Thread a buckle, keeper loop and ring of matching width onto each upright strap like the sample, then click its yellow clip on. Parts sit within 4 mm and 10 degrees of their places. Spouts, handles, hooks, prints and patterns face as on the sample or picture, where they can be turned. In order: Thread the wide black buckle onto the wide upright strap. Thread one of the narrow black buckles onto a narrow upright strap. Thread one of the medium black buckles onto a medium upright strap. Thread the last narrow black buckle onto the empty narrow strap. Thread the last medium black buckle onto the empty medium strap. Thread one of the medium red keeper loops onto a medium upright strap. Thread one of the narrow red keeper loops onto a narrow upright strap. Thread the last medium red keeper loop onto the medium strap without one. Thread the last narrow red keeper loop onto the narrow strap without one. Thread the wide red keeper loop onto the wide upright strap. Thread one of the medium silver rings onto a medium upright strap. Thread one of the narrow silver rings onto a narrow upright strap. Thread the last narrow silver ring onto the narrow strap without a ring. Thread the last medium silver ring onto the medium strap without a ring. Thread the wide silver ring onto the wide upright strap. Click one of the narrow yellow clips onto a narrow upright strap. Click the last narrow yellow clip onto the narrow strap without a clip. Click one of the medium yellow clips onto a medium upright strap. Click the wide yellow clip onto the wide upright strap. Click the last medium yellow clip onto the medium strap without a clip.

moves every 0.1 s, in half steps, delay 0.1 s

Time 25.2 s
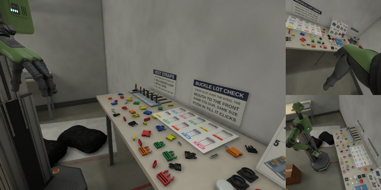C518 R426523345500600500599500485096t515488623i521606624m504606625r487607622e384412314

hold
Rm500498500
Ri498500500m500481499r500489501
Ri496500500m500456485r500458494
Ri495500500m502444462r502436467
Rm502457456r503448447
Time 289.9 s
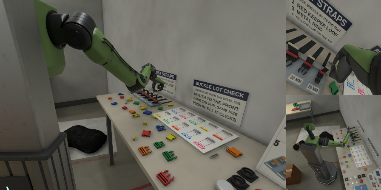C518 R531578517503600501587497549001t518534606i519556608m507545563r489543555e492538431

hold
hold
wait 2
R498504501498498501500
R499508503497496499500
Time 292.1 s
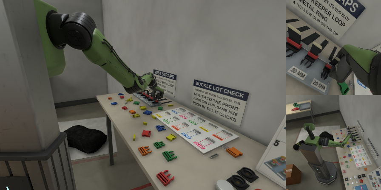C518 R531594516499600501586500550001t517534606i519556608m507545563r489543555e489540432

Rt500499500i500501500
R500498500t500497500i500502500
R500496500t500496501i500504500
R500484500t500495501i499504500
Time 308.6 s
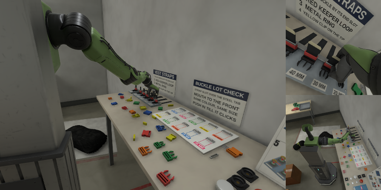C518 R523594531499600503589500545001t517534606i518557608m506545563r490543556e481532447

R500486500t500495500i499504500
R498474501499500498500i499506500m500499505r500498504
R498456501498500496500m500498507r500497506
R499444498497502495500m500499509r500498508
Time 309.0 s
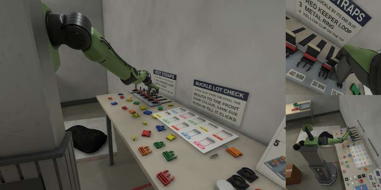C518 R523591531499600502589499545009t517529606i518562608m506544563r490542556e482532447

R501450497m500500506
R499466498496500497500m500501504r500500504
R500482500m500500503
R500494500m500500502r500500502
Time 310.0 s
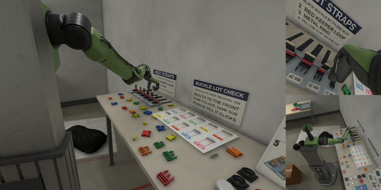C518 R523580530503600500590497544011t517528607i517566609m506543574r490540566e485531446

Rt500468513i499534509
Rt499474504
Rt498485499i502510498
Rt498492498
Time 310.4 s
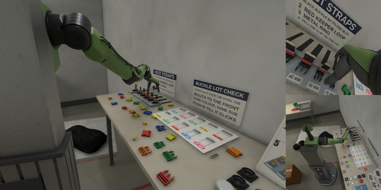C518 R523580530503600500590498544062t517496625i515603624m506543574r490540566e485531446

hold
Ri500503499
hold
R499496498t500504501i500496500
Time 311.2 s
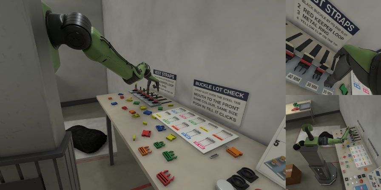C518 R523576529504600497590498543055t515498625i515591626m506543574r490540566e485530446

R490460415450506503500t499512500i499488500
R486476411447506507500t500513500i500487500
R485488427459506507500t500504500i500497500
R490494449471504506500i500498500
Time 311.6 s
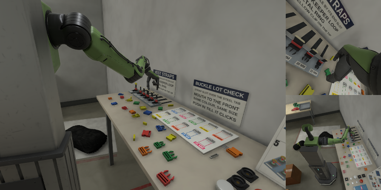C518 R521568511501594465592513538035t515511625i515580625m506543574r490540566e488528446

R495498473t500502500i500498500
R497498490t500503500
R498500496498500501500t500504500
R499500498t500503500i500496500
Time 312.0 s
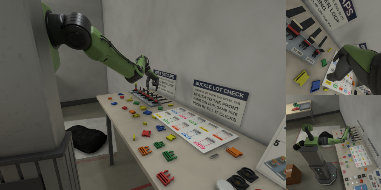C518 R520567504499588453592520534031t515514625i515577625m506543574r490540566e488528445

R500500500i499500500 B499500499
Rt500504500i500496500 B494500493
Rt500501500i500502500 B485500480
B474501465
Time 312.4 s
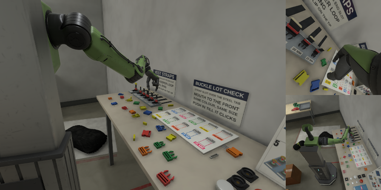C518 R521567503498588452592520533027t515517625i515575625m506543574r490540566e489528444

R504496491 B464502452
Rt500499500 B456502443
B451503437
R499498498 B447503431
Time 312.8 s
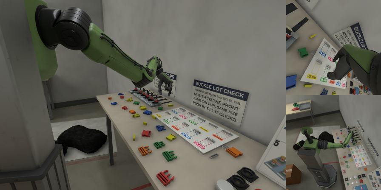C518 R542567470491588453596520520027t515518625i515576625m506543574r490540566e502528417

B445504428
R499498498 B446504429
B449503434
B455503442
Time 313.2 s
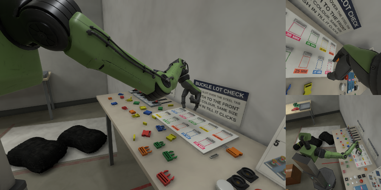C518 R566567413481588456598520498027t515517625i515576625m506543574r490540566e515528370

B462502450
B470501462
R498502505 B480501476
B492501488
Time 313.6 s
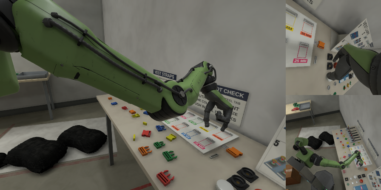C518 R574566370475588460597520483027t515517625i515576625m506543574r490540566e517528336

R497500508
hold
hold
R499500494
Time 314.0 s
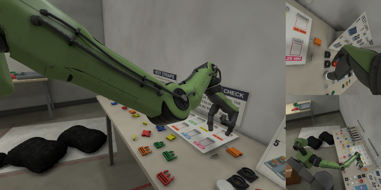C518 R574567367474588460596520482027t515517625i515576625m506543574r490540566e517528332

hold
hold
hold
hold
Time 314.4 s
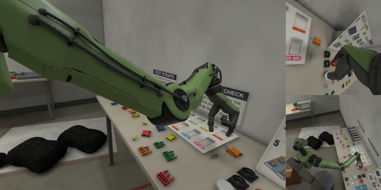C518 R574567366474588461596520481027t515517625i515576625m506543574r490540566e517528332

hold
R498510501
R499524507503500501500
R497538520505498502500
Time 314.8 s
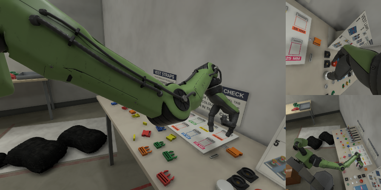C518 R574567366474588461596520481027t515517625i515576625m506543574r490540566e517528332

R496548531509496500500
R495558538512494501500
R494566541513494503500
R497566529510496502500
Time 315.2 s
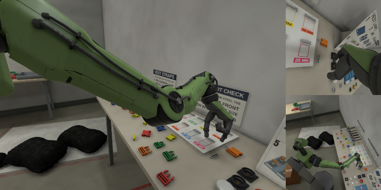C518 R573578372474590465596522485027t515517625i515576625m506543574r490540566e514531336

R499560512507498501500
R499548503504498500500
R500532500
R499514498500498500500
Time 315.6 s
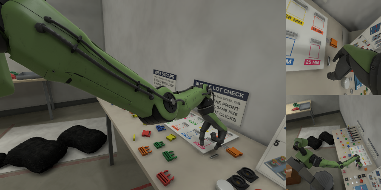C518 R573591376473591470596524489027t515517625i515576625m506543574r490540566e511532339

hold
hold
R500500500
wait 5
R501498502
hold
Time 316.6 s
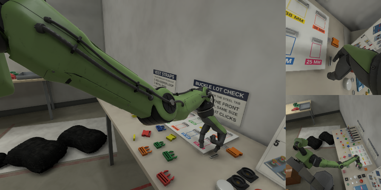C518 R573593376473591469596525490027t515517625i515576625m506543574r490540566e511532339

hold
hold
R500502500500504500500
R500504500503506501500
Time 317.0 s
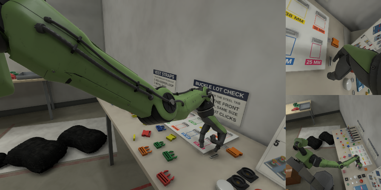C518 R573593376473591470596525489027t515517625i515576625m506543574r490540566e511532339

R500510500503506501500
R499516498
R499518498
R499516498
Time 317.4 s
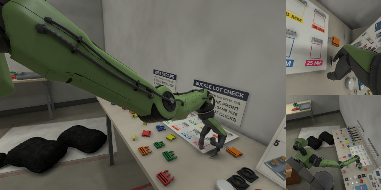C518 R573596376472592472596525486027t515517625i515576625m506543574r490540566e511531340

R499510498
R500506496
R503504487497500499500
R503502480496502500500
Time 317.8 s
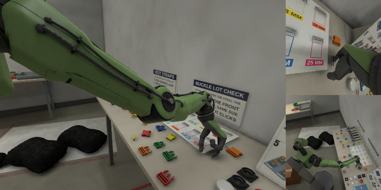C518 R573598375472592472596525487027t515517625i515576625m506543574r490540566e511532341

R504502478496502500500
R503502476495502498500
R503502479
R503502483497500499500
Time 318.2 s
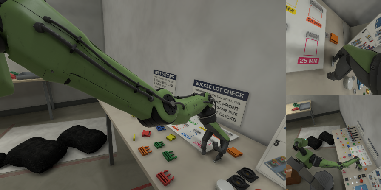C518 R574598370473591469596524484027t515517625i515575625m506543574r490540566e511533338

R503498487497500499500i500502501
R502492495
R500486500498500501500
R499480503i500499500
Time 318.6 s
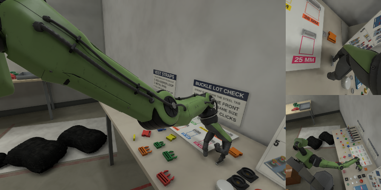C518 R575597368473591467596523484028t515517625i515577626m506543574r490540566e511533336

R499476503497502499500i500499499
R498476501
R498484501
R500494500
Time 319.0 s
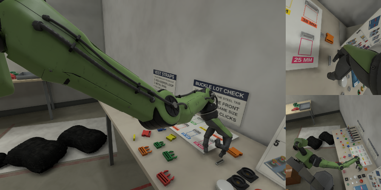C518 R574592368473590466596522483027t515517625i515576625m506543574r490540566e512533335

hold
R500500500
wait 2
R500490500
R500480500
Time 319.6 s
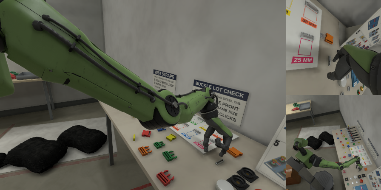C518 R574592368473590466596522483027t515517625i515576625m506543574r490540566e512533335

hold
R500494500500500500500
hold
hold
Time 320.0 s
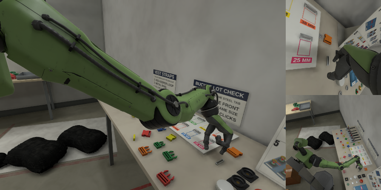C518 R574589368473590466596522483027t515517625i515576625m506543574r490540566e513532335

hold
Rt500497500i500504501
Rt500488501i500510501
Rt500479500i500522500
Rt500476499i500522499
hold
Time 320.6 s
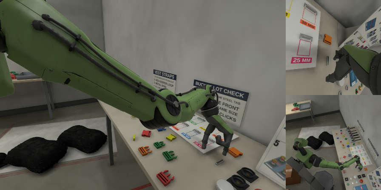C518 R574589368473590466596522483050t515503625i515592626m506543574r490540566e513532335

Rt500489498i500509498
hold
hold
R499486498499502498500t500505501i500496501
R499468498498504496500t500511501i500488501
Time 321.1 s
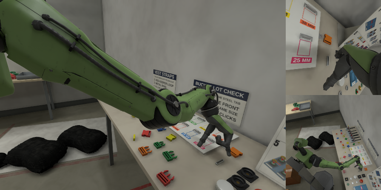C518 R574589368473590466596522483071t515488623i515605624m506543574r490540566e513532335

R501448493500514491500t500515501i500488501
R500438487502526486500t500513497i500491499
R500452478503538480500t500511492i500491490
R501472470507548474500t500513483i500488484
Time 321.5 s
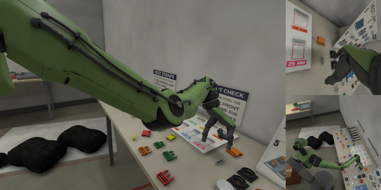C518 R575579367476592469595516472050t515503624i515591625m506543574r490540566e514532332

R503488467510552470500i501489484
R503496467510552468500t501511489i502490490
R502498465510550468500t501510496i502490497
R502496465510548468500t501510499i501490500
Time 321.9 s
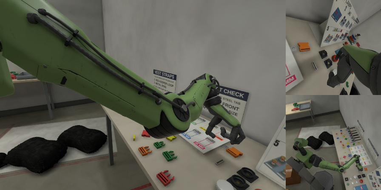C518 R576575361488598483579500439029t516516608i516577608m506543574r490540566e515533325

R502496468509542469500t501508500i500495500
R500496473509536473500t500503500i500499499
R501496479505526479500t500497499i501498498m500500499r500500499
R500496487503516487500t500497500i500497500m500501500r500500501
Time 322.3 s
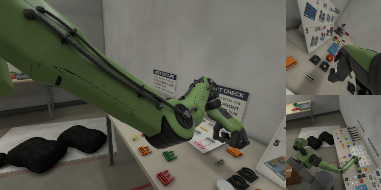C518 R577575354507599492554489417014t517527607i517568608m506543574r490540566e516534319

R499498494502508495500t500501500r500500501
Ri500499501m500500501r500500501
R500500500500500500500t500501500i500499500
Rt500503499i500496499m500500499r500500498
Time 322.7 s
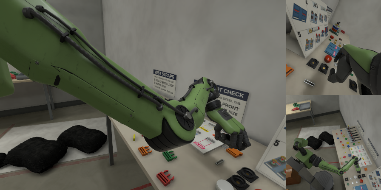C518 R577574352512599493547488413014t517526607i517566608m506544574r490540567e516534318

Rt500500499i500499500m500500499r500500499 B501500501
Rt501503499i501497499m500500499r500500498 B507500507
Rt501501500i500502500m500500501r500500501 B514500514
Rt500501501 B515500511
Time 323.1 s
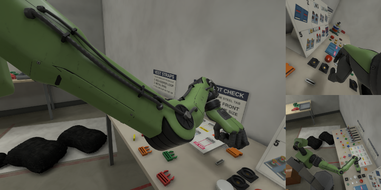C518 R577574356512599493548488413011t517528606i518564607m506544573r490540565e516534321

Rr500500501
hold
hold
hold
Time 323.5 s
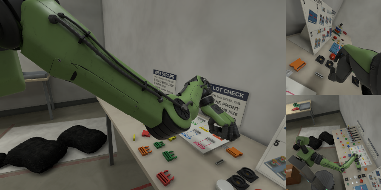C518 R577575363512599493550487414011t517529607i518566607m506544574r490540566e517534326

hold
hold
hold
hold
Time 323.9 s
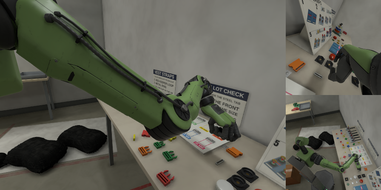C518 R577575364512599493550488414011t517529607i518566607m506544574r490540566e516534327

hold
hold
R501516502501502502500
R500532500500502504500
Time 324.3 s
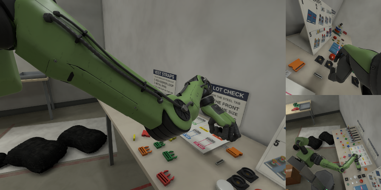C518 R577574363513599493550488414011t517529607i518566607m506544574r490540566e516534327

R501550497501506511500
R502564499501510515500
R501574502503508514500
R500574500505504509500
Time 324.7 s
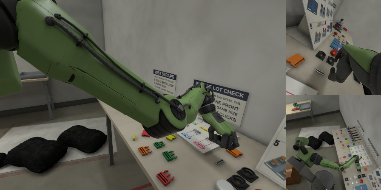C518 R577585363505600494547492412011t517529607i518566607m506544574r490540566e515535332

R501558497505502504500
R500538500504500500500
R500520500
hold
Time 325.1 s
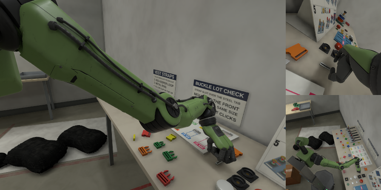C518 R577598363500600497545497411011t517529607i518566607m506544574r490540566e513536337

hold
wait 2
R501508502502498499500
R501516502503496501500
R499522503503498501500
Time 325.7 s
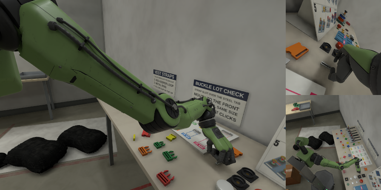C518 R577599363501600498546498411011t517529607i518566607m506544574r490540566e512536336

R499522503
R500520500503498501500
R500516500502498499500
hold
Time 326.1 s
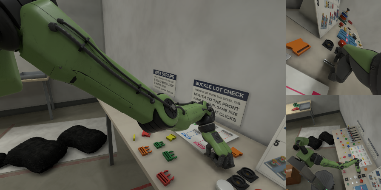C518 R577604363500600500547500412011t517529607i518566607m506544574r490540566e512536338

R500502500
R500500500500500500500
hold
Rt500504500i500496501
Rt500505500
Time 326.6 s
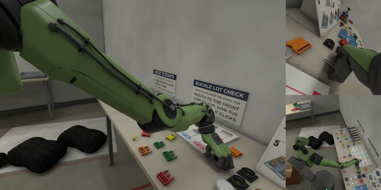C518 R577605364500600500548500412011t517529607i518566607m506544574r490540566e511537338

Ri500495500
Ri500495500
Ri501494500
Rt500501500
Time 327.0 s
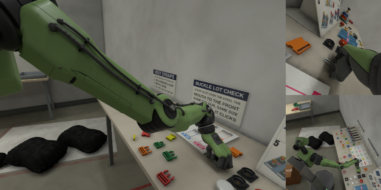C518 R577605364500600500548500412003t517534607i518560608m506544574r490540566e511537338

Rt501502500i501495500
Rt500499499i500499499
Rt500502498i500497498m500500498r500500499
Rt501505496i501495496m500500497r500500497
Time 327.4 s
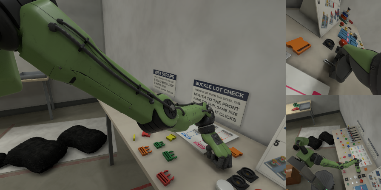C518 R577605364500600500548500412002t517533607i519556608m506544574r490540566e511537338

Rt501507497i501494497m500500497
Ri501493497m500500497r500500497
Rt500506498m500500497r500500497
Rt500507497m500500497
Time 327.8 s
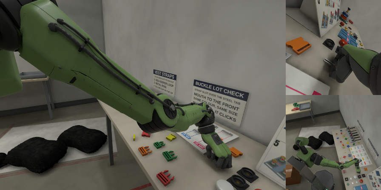C518 R577605364500600500548500412000t518534606i519556608m507544571r490540563e511537338

Rm500500497r500500497
R500496500
R500482500497500499500m500500497r500501497
R501464502496500500500
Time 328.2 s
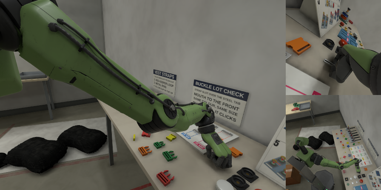C518 R577605363500600500548500412000t517534606i519556608m507544567r490540560e511537338

R501436506493496499500m500500497r500501498
R503412514494490501500
R508404534496474505500m500501498r500501498
R514410554499456507500
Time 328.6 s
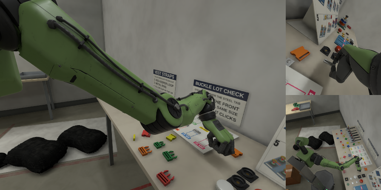C518 R578589366500600496553496415000t517534606i519556608m507544564r490541557e514535335

R517434565503444505500
R518464571504436500500
R516484575504434500500
R513492579502434499500
